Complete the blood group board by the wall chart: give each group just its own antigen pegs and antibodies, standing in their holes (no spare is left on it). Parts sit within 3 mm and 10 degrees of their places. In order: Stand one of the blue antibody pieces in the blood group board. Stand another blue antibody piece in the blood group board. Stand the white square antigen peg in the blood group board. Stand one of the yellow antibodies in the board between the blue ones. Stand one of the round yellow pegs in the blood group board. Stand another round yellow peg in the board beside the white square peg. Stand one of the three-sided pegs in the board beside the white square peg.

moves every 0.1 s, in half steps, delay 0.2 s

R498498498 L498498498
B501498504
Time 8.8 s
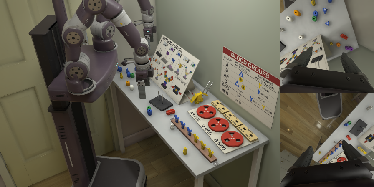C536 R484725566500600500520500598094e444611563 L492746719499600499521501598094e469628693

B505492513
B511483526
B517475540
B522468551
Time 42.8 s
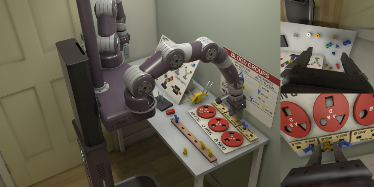C536 R598779573513599505462500592038e550669552 L453746695500600499460501592094e449628661

R500506498
hold
hold
R498500498500500500510
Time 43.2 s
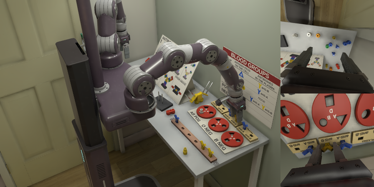C536 R598781573513599505462500592038e550670552 L453746695500600499460501592094e449628661

R498500498500500500506
hold
hold
hold
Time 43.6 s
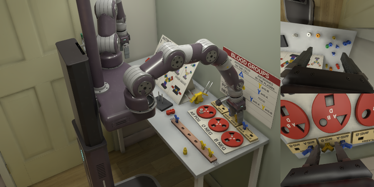C536 R598781573513599505462500592044e550671552 L453746695500600499460501592094e449628661

hold
hold
R498486496
R496474496
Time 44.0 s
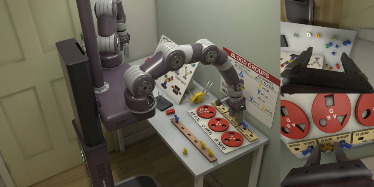C536 R598781573513599505462500592044e550670552 L453746695500600499460501592094e449628661

R483468487
R463470476500500502500
R440476461500500504500
R418486446498500506484
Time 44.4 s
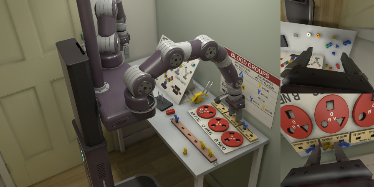C536 R594775571513599505462500593044e549663551 L453746695500600499460501592094e449628661

R405492438498500506500
R399494435498500506500
R397494433498500508500
R397496433498500508500
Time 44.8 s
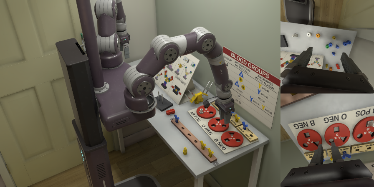C536 R572773556509600504462500593028e544652546 L453746695500600499460501592094e449628661

R397496433496500506500
R397496435496500506500e495480476 Le500500498
R397496433498500508500e501486472 Le500500496
R399498433498500508500
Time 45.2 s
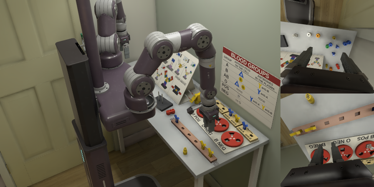C536 R550772542505600501462501592028e541647540 L453746696500600499460501592094e449628661

R405508440498500506500
R416516448498500506500
R442528463
R467536476
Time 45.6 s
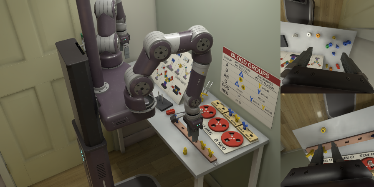C536 R533774531501600500462500592028e541648532 L453746695500600499460501592094e449628661

R484530489
R494518496
R500508498
hold
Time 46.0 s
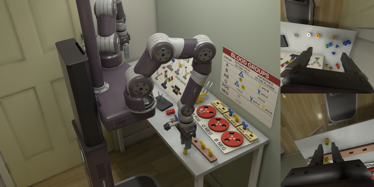C536 R528781528500600500462500592028e544656530 L453746695500600499460501592094e449628661

hold
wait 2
R498506500
R498514500
R498522498
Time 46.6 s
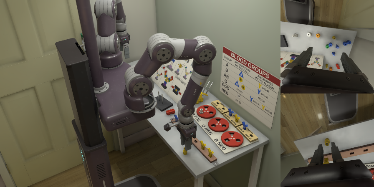C536 R528781528500600500462500592028e544657531 L453746695500600499460501592094e449628661

R498522498
R498518498
R500510498
R500504498
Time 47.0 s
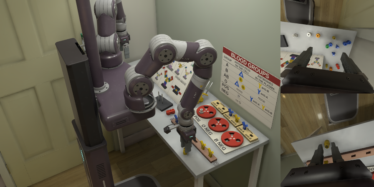C536 R528786528500600500462500592028e545662531 L453746695500600499460501592094e449628661

hold
hold
R498498498500500500480
hold
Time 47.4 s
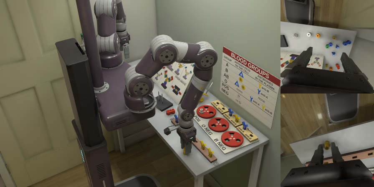C536 R528787528500600500462500592026e545662531 L453746695500600499460501592094e449628661

hold
hold
hold
R500500500500500500504
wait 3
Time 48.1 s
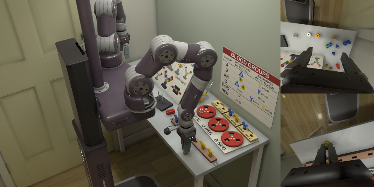C536 R528787528500600500462500592014e545662531 L453746695500600499460501592094e449628661

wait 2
R500484498
R500466498
R504438500
R514418503
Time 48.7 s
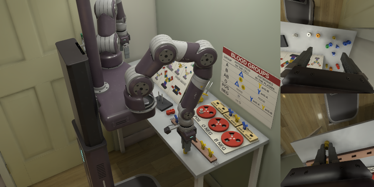C536 R529781528500600500462500592014e544658531 L453746695500600499460501592094e449628661

R536422506
R558442507
R586474510
R610502513
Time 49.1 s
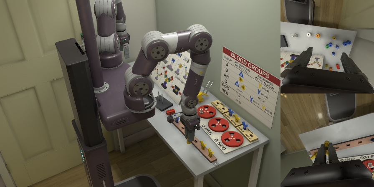C536 R536767530500600500462500592014e539641530 L453746695500600499460501592094e449628661

R621516518
R625520520
R625520520
R623518518
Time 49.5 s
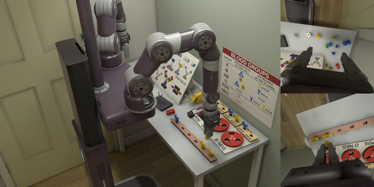C536 R561770534499600500462500592014e545645531 L453746695500600499460501592094e449628661

R613520517
R601524515
R576528512
R548528506
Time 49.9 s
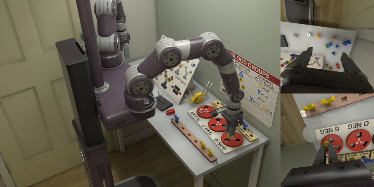C536 R586774539499600500462500592014e552657533 L453746695500600499460501592094e449628661

R524522503
R506514500
R498506498
hold
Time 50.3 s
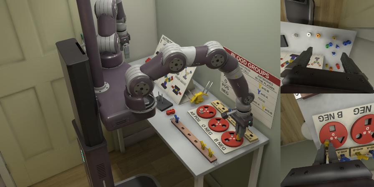C536 R593779540500600500462500592014e555664533 L453746695500600499460501592094e449628661

R498500498
hold
hold
hold
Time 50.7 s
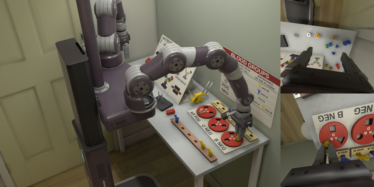C536 R593780540500600500462500592014e555665533 L453746695500600499460501592094e449628661

R498500498
R498504498
R498506500
R500504500
R500506498
R498508498
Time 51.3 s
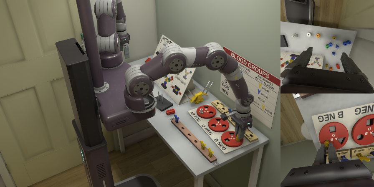C536 R593781540500600500462500592014e555666533 L453746695500600499460501592094e449628661

R498510498
R498512498
R500510498
R498506498
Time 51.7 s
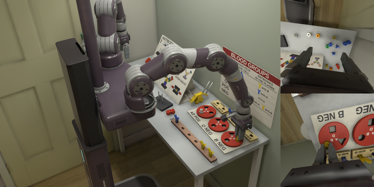C536 R593783540500600500462500592014e556668533 L453746695500600499460501592094e449628661

hold
hold
R498500500500500500515
hold
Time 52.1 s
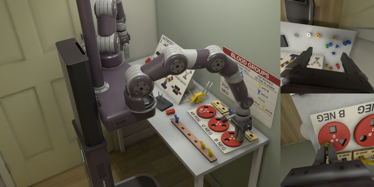C536 R593784540500600500462500592014e556669533 L453746695500600499460501592094e449628661

hold
hold
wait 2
L494512502
L490530506500500500460
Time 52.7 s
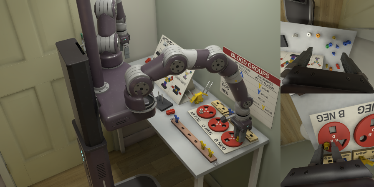C536 R593784540500600500462500592029e556669534 L453746695500600499460501592094e449628661

L481560513502502500460
L473584519502504500460
L469600525502502500474
L469604523502502500500
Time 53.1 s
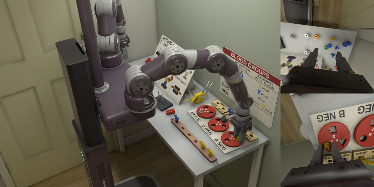C536 R593784540500600500462500592029e556669534 L450758698500600499461501592034e447638668

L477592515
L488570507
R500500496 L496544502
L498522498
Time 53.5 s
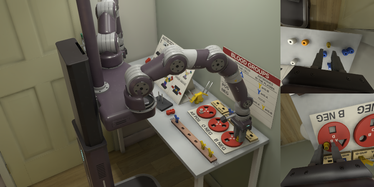C536 R593784540500600500462500592029e556669534 L445777702500600499462501593028e444656677

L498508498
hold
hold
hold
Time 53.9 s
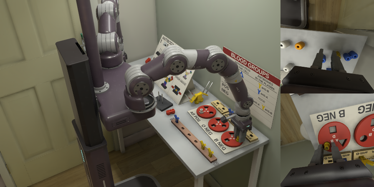C536 R593784540500600500462500592029e556669533 L445782702500600500462500593028e444659678

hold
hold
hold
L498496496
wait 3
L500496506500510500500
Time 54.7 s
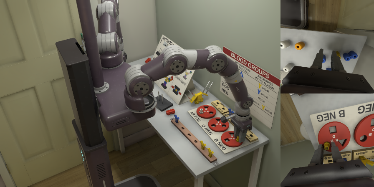C536 R593784540500600500462500592029e556669533 L445781702500600500462500593028e444658678

L501496516500522500500
L501498530502540500500
L502500540500554500500
L502498542500552500500
